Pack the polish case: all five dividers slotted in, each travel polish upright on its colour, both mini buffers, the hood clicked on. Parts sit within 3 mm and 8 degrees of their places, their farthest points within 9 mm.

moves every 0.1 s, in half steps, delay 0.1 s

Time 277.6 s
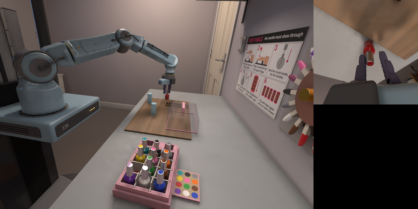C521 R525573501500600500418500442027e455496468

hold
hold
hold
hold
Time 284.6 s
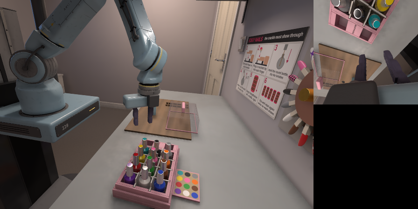C521 R498559365503600499409502458037e457448404

R512500603501524502500
R511500601500524500500
R512500603500522500500
R512500603501522502500
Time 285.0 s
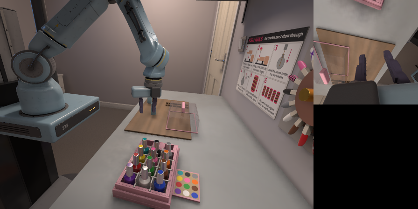C521 R501559388502600499403501475037e454449421

R512500603501522502500
R512502604500520500500
R512500604502518499500
R512502604502516499500
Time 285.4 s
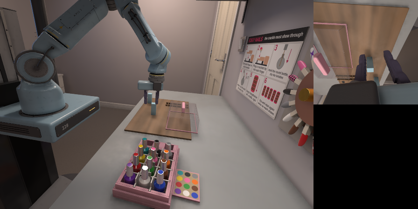C521 R503559410500600499400500491037e449453437

R511506592500512500500
R509514576500508500500
R506520544e498526532
R503524520502502499500
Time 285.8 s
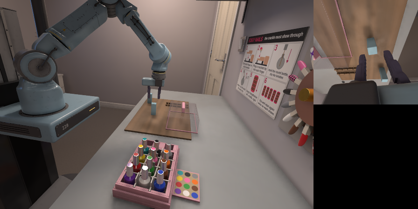C521 R506560431500600499400500501037e445457449

R500516506
R499506502500500500500
R500500500
hold
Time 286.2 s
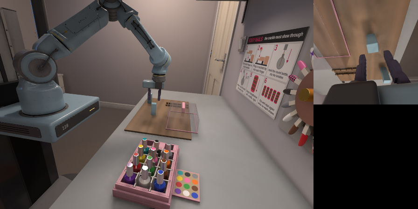C521 R506564433500600500400500502037e446460451

hold
hold
R500508494
R499518488500502500500
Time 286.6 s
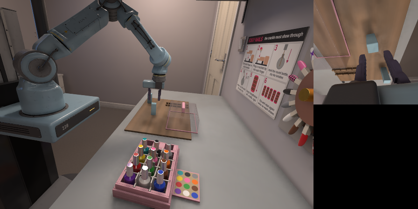C521 R506564433500600500400500502037e446460451

R497528490
R495530497500502500500
R496530499
R496524499
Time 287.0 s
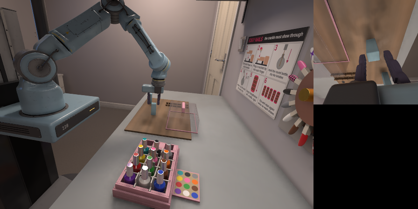C521 R505570432500600500400500503037e448463451

R498512501
R498504501
hold
R500500500500500500486
hold
